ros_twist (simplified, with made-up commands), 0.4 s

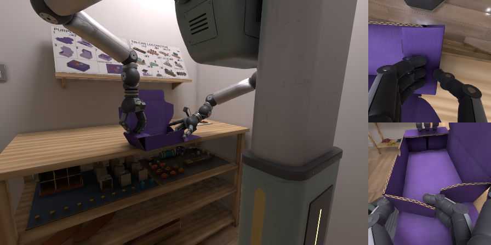R 493 -95 831, -4 89 -45, 100 5 2, 48, tips 0 -70 143, 23 100 132, 0 -4 137, -23 -5 138. L 482 135 880, 0 -1 -100, -10 100 -1, 13, tips 0 16 143, 23 -15 144, 0 -15 144, -23 -14 144. Base. Camera -278 398 1059, 80 -57 -18, -58 -82 1

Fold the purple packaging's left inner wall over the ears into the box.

right_twist: {linear: {x: 0.000, y: 0.000, z: 0.000}, angular: {x: 0.00, y: 0.00, z: 0.00}}
right_gripper: {position: 0.056}
right_thumb: {thumb_x: 0.000, thumb_y: -0.052, thumb_z: -0.012}
right_index: {index_x: 0.000, index_y: 0.014, index_z: -0.011}
right_middle: {middle_x: 0.000, middle_y: 0.000, middle_z: 0.000}
right_ring: {ring_x: 0.000, ring_y: 0.031, ring_z: 0.001}
left_twist: {linear: {x: 0.000, y: 0.000, z: 0.000}, angular: {x: 0.00, y: 0.00, z: 0.00}}
left_gripper: {position: 0.013}
left_thumb: {thumb_x: 0.000, thumb_y: 0.000, thumb_z: 0.000}
left_index: {index_x: 0.000, index_y: 0.007, index_z: -0.001}
left_middle: {middle_x: 0.000, middle_y: 0.004, middle_z: -0.002}
left_ring: {ring_x: 0.000, ring_y: 0.002, ring_z: -0.001}
cmd_vel: {linear: {x: 0.000, y: 0.000}, angular: {z: 0.000}}
